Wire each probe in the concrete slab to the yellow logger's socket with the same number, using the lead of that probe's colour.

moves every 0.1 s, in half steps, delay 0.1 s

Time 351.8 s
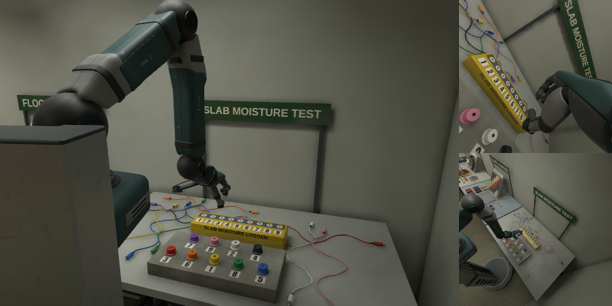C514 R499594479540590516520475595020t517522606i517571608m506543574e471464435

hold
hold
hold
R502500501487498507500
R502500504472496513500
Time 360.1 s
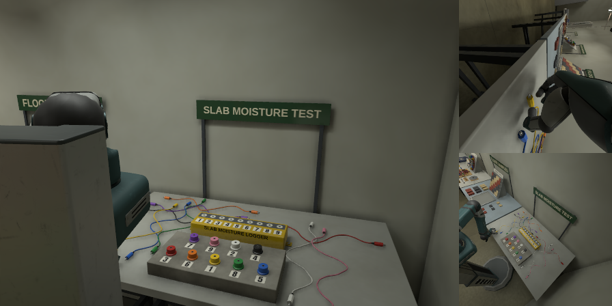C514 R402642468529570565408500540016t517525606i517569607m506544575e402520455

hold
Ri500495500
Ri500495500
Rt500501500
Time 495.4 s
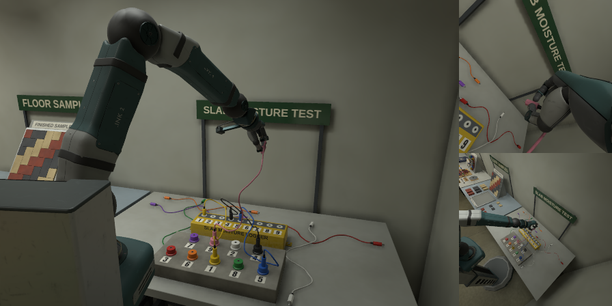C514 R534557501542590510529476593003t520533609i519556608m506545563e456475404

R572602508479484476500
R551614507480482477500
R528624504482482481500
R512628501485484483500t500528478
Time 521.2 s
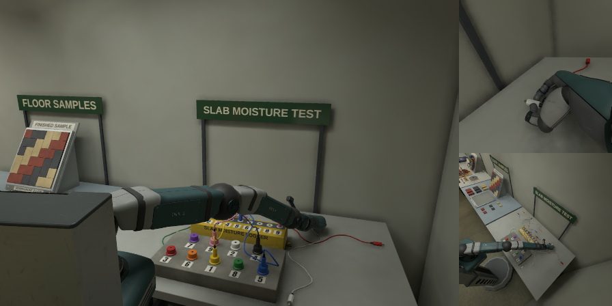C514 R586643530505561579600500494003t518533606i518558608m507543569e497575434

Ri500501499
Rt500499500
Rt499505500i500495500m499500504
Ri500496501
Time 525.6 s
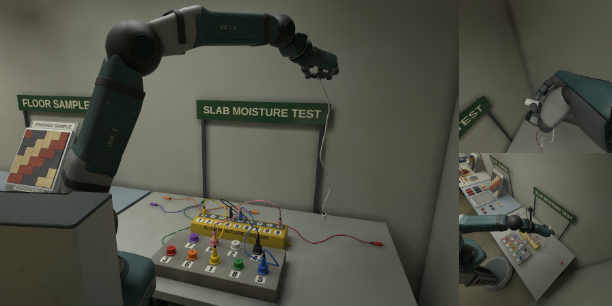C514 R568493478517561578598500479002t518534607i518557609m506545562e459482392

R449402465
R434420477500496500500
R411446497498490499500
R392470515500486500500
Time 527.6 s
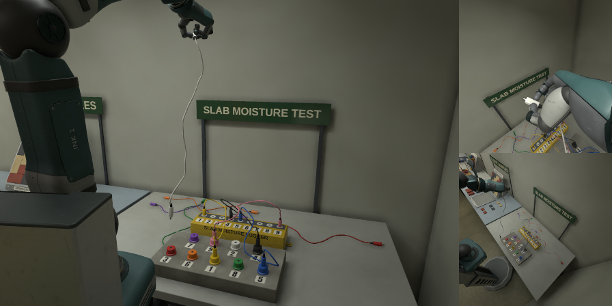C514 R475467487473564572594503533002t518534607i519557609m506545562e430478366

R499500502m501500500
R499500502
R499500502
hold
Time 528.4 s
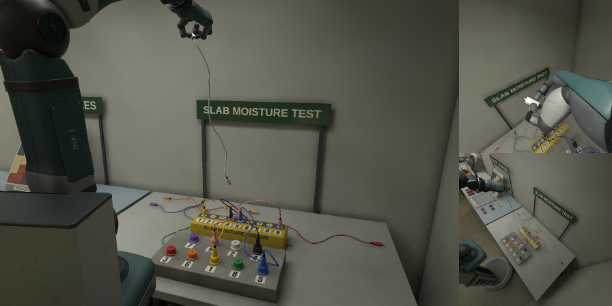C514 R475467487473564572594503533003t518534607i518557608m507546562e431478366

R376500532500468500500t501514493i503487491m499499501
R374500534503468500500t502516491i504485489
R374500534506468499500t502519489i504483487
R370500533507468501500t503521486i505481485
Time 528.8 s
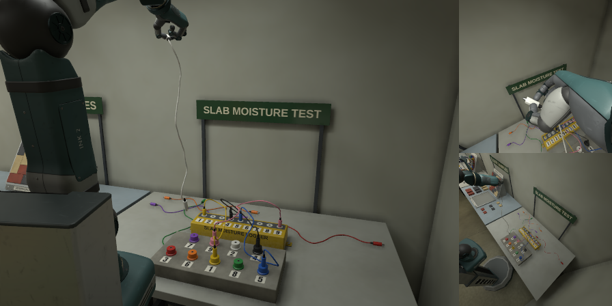C514 R451467493459563565586503552002t518534607i518557608m506545562e433478365

R368500532506468499500t503523484i505479483
R367500533503468500500t504525482i506477481
R367502533502470501500
R369504534502470501500
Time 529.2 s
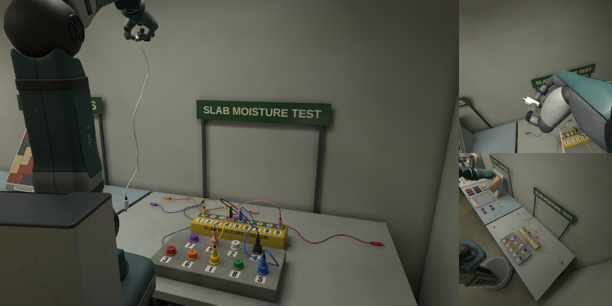C514 R425467499445562556571500570002t518534607i518557608m506545562e435478369

R374512531502472501500t503525482
R382528527500474500500
R403556523502476491500
R425582518504476482500
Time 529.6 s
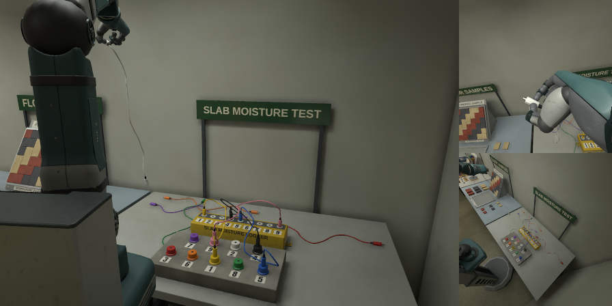C514 R399471505435562545557500583002t518534607i518557608m506545562e435477377

R446604514506476477500
R461616510508476473500
R475620509509476469500
R487618507509478466500
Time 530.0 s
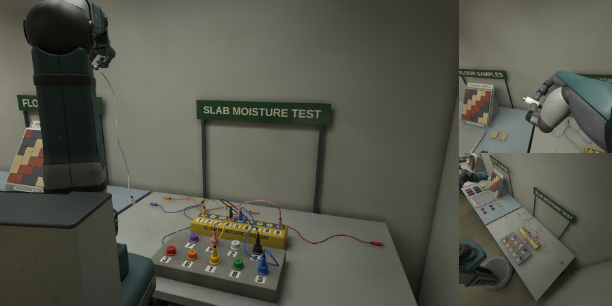C514 R387492509439571536540488591002t518534607i518557608m506545562e434477379

R509610507508480463500t503522485i505479484
R535600507509484459500t502518488i504482487m500501498
R566586506509488459500t501514491i503486490
R586574507509492459500t502516490i504485489m500501499
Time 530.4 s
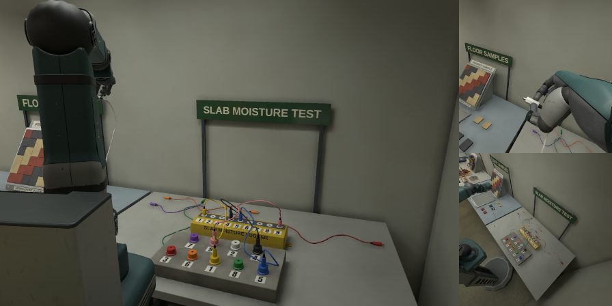C514 R389516510455583534520473594002t518534607i518557608m506545562e434477380

R599566507508494458500t502518488i504482487m500500501
R603564507506494457500t502521486i504480485
R603562507503494457500t503523484i505479483
R606562507502494456500t504525482i506477481
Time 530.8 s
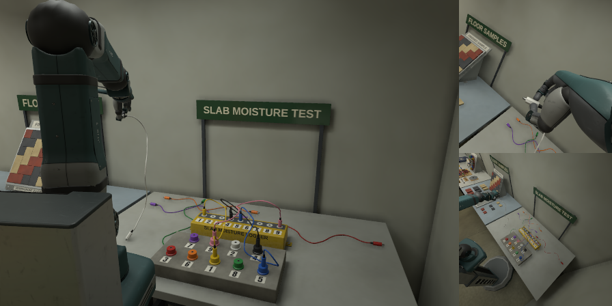C514 R409532512481591537505463593003t518534607i518557608m506546562e435477380

R606562507500494454500t503525482
R606564507499494456500
R605566509498494458500
R604568510498494458500
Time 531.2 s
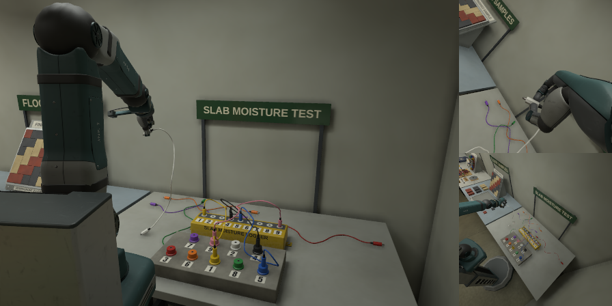C514 R432546514509592538488463592002t518534607i518557608m506546562e435478384

R603570512495492458500
R603572515494492459500
R602574516492494461500
R600576518494494462500
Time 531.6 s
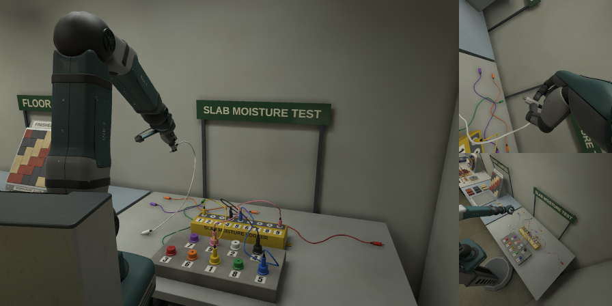C514 R454561517534587536473472592002t518534607i518557608m506546562e438479395

R598580518493494464500
R593584517493494467500
R582596516491494470500
R566608513491492473500
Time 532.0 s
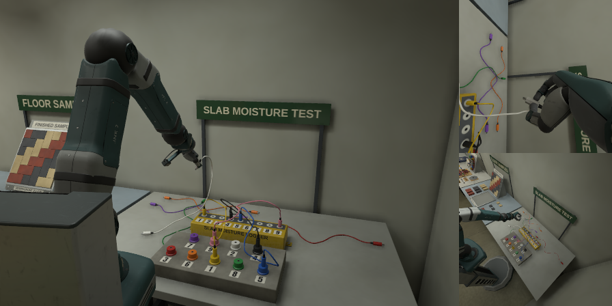C514 R475578521554577534463485592002t518534607i518557608m506546562e444485410

R544616509493494479500
R523622503497496488500
R509614502499498494500
R502600501t503524483i505478482
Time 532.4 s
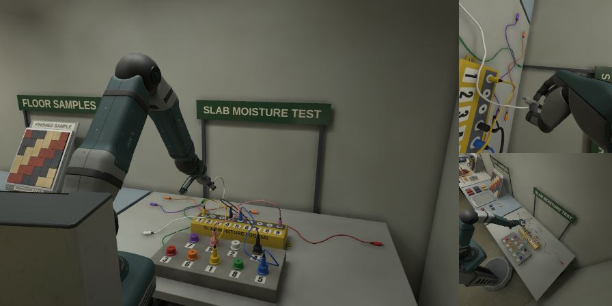C514 R486602523564569533457496590002t518534607i518557608m506546562e451496427

R500580500t502520487i504481486m500500499
R498562499t502517490i504484489m500500498
R498534499t501514492i502486492m500500499
Rt502517490i503484490
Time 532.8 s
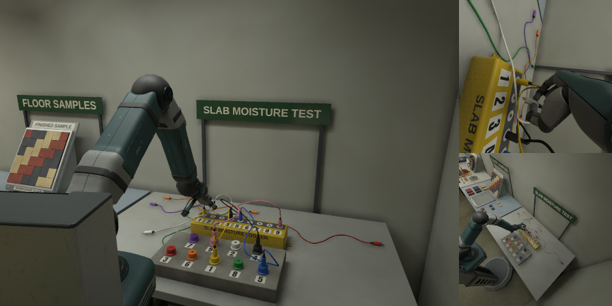C514 R487620523564569533457496590002t518534607i519557608m506546561e454506437

Rt502519488i504482488m500500501
Rt502521487i503480486
R498500499t503523484i504478483m500500501
Rt504526482i506476481
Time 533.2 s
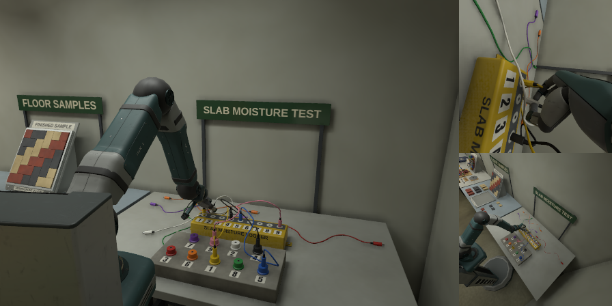C514 R486622523564569533457496590002t518534607i518557609m506546561e454507438

Rt504527481i506475480
hold
Rm500500501
R500500500501498496500
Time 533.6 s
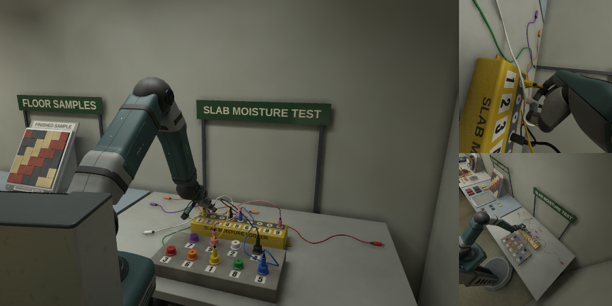C514 R486622523564569533457496590002t518535607i518557609m506546562e454507438

R500502500506494489500
R501502498508492483500
R503502500509492482500
R503504500509492482500
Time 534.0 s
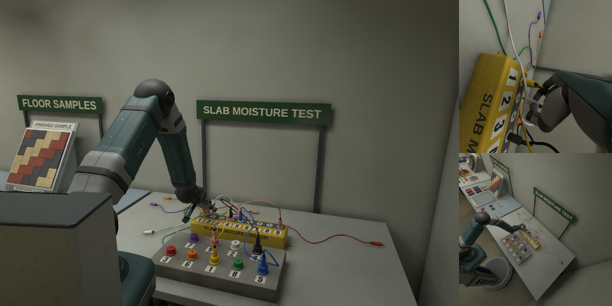C514 R487621523568562539453496588002t518535607i518558609m506546563e454508439

R501508498505494487500
R500508500
R500510500
R498512499
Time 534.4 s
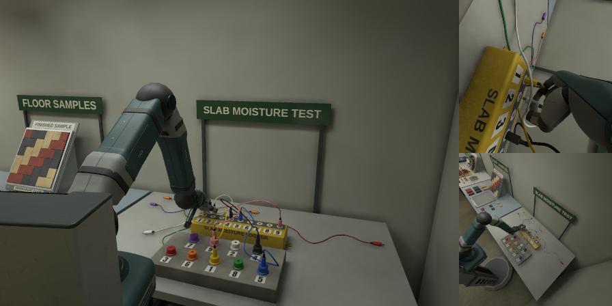C514 R487622523571555543450497587002t518535607i518558609m506546563e455510441

R498512499
R498510499
hold
R501504498
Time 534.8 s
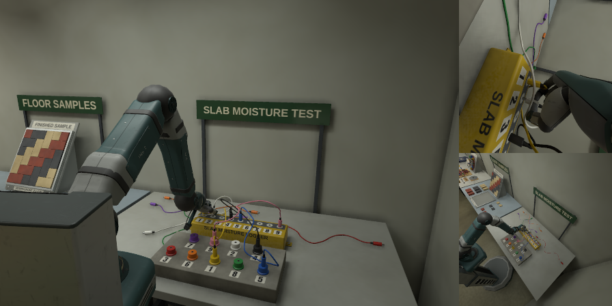C514 R487624523571556543450497587002t518535607i518558609m506546563e455512442

R501504498
hold
hold
Rt504525482i506475481
Rt503522485i505478484m500500499
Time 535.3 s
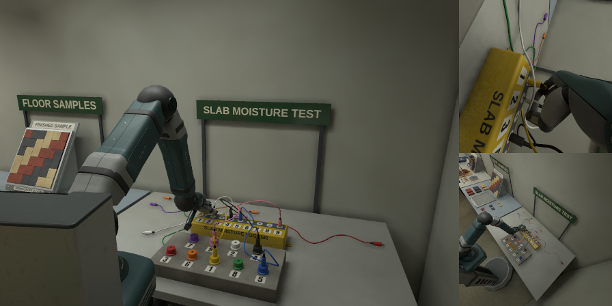C514 R487624523571555543450497587002t518535607i518558609m506546563e455512442

R498504499498502503500t502518489i504481488
R500504497494504508500t501514492i503485491
R500504497493504509500t501511494i502487493
R497504498494504511500t501510495i502489494
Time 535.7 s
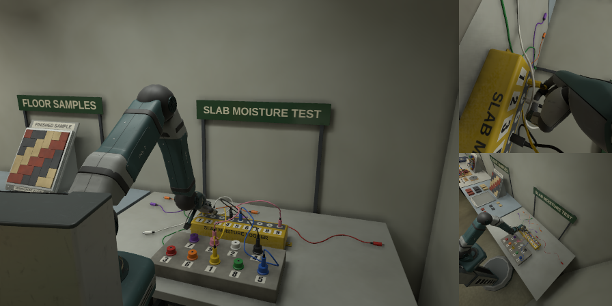C514 R487624523570559541452497587002t518535607i519557610m506546562e455511441

R497504495494504511500t501509496
R498504493493504509500t501508496i498490494m500500501
R498502496494504508500t502507496i501491494
R497502498495504509500t502507496i502491495
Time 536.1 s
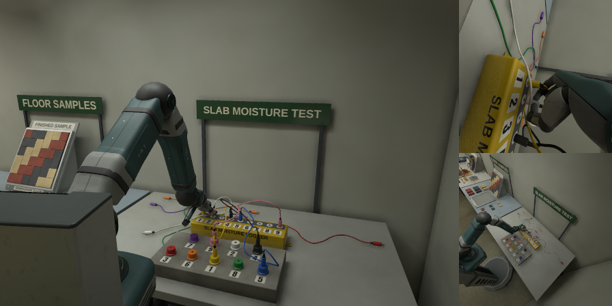C514 R486625522567565536454497589002t516535607i518558610m506546562e455510440

R497502498494506511500
R497502498494506511500
Rt501507497i501492495
hold
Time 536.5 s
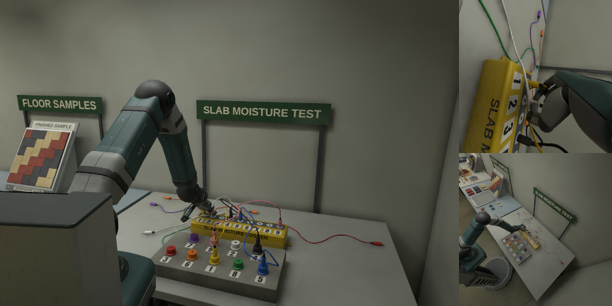C514 R486625522563571531458497591002t517534607i518558610m506546563e455508439

hold
hold
Rt502509496i502490495m500499501
Rt503517491i504483489m500499502
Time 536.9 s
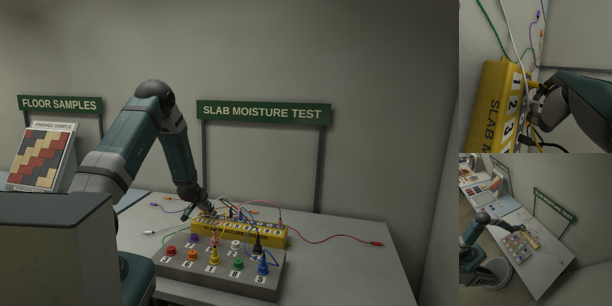C514 R486625522563572531458497591003t517534607i518558609m506546563e455508439

Rt504525484i506476482
Rt505527481i507474479
R498498499m500500499
R498492499
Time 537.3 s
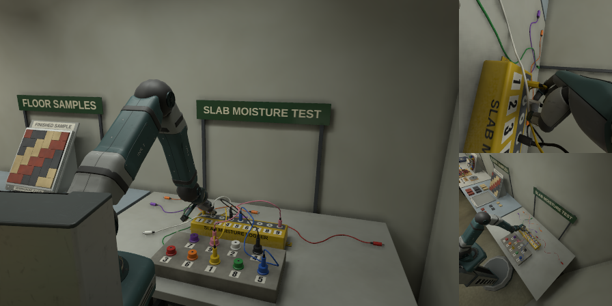C514 R486625522563572531458497591001t517535607i518558609m506545564e455508439

R498488499
R500486500
R499488502
hold
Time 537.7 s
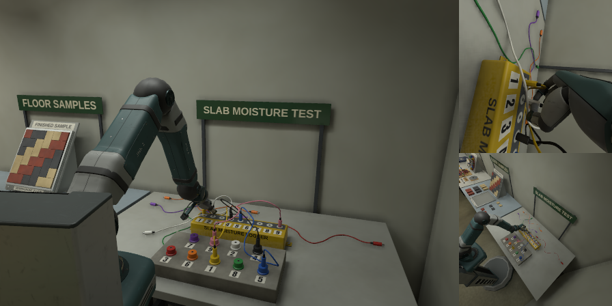C514 R486623522563572531458498591001t517535607i518558610m506545563e455507438

hold
Rt504526482i506475480m500501499
Rt503522485i505478484
hold
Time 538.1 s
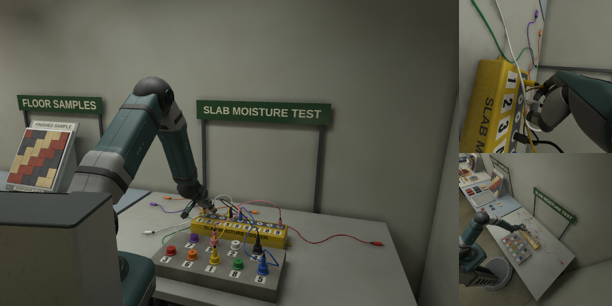C514 R486622522563572531458497591001t517535607i518558610m506545563e454507438

Rt504521486
Rt504523485i505477483
R498500499502498497500t504526481i506474479
R496504499510492485500t504527480i506474478
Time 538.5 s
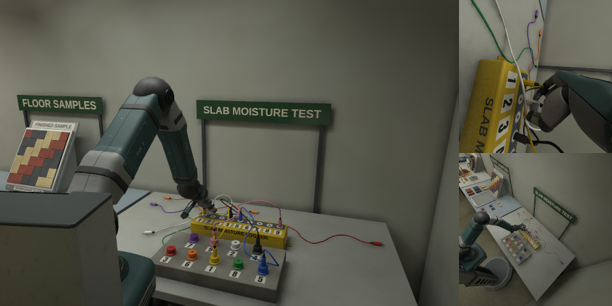C514 R486622522563572531458497591002t517535607i518558610m506546562e454507438

R493506499513490480500t505527480
R493508499
R496510499502498497500
R498510499
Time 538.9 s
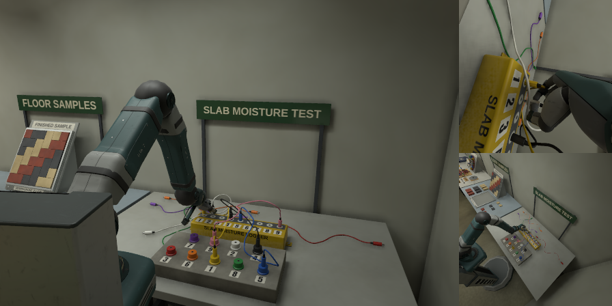C514 R486623522567563538454496588002t517535607i518558610m506546562e455509440

R498512499
R497512498
R497510498
R498510499498498499500
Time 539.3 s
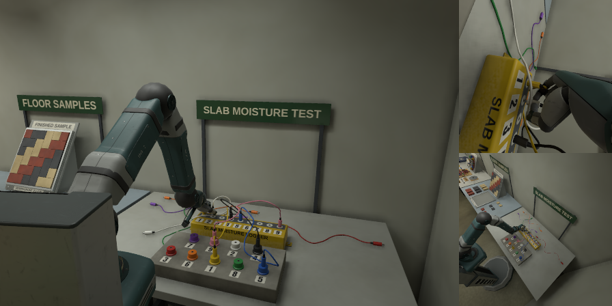C514 R486624523567563539454495588002t517535607i518558610m506546562e455510441

R498508499
hold
hold
R500502497
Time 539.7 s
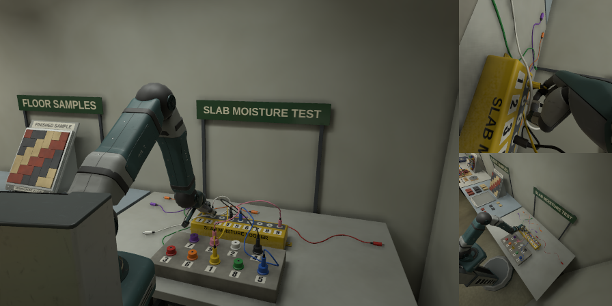C514 R486625523568563539453495588002t517535607i518558610m506546562e455510441

R500496497
R501494498
R501496498500500500500
R500500500
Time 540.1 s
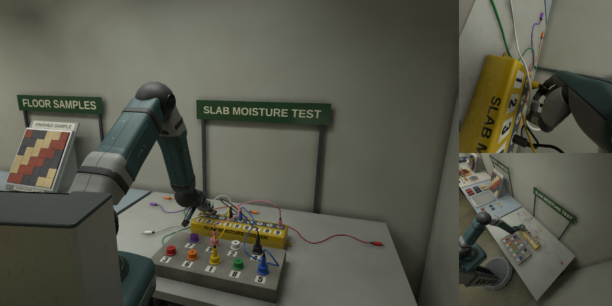C514 R486624522568563539453496588002t517535607i518558610m506546562e455510440

R499506502
R498510499
R500510497
R500510497
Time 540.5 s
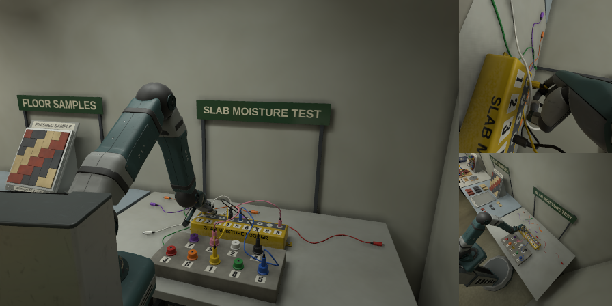C514 R486624523568563539454495588002t517535607i518558610m506546562e455510441

hold
hold
R500504497
R500498497
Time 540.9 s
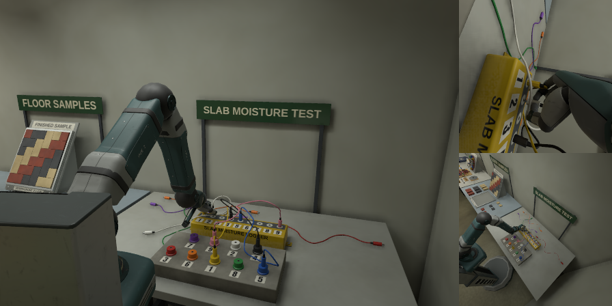C514 R486624523568563539454495588002t517535607i518558610m506546562e455510441

R497496495
R492494491
R492500494
R495506496
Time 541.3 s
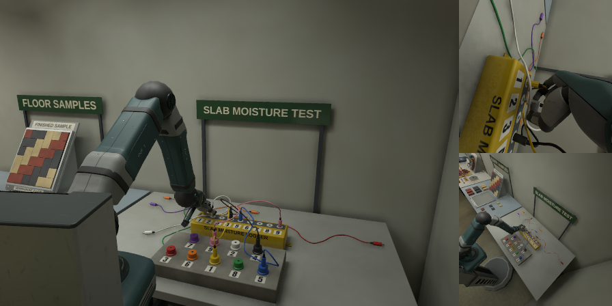C514 R486624522567563539453496588002t517535607i518558610m506546562e455509440

R495508496
R494510498
R494510498
R495508496498498499500
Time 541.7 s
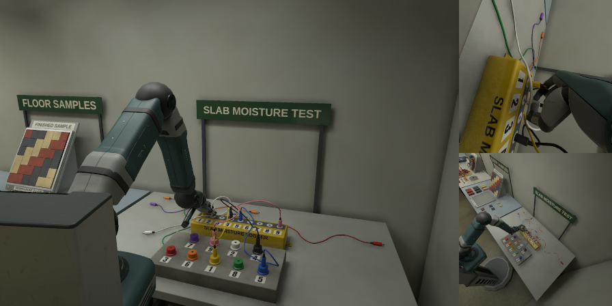C514 R486625522567563539454495588002t517535607i518558610m506546562e455510441

R495508496
hold
hold
R495502496
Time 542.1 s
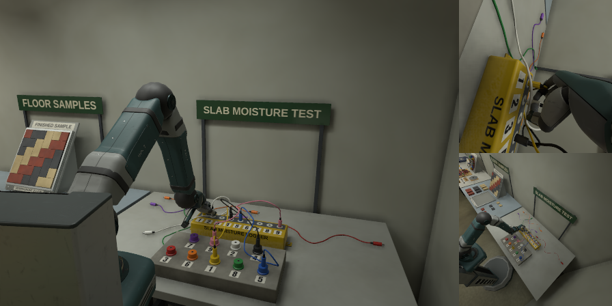C514 R486625522567563539453495588002t517535607i518558610m506546562e455510441

R495496496
R497494498
R498496499
R499500502
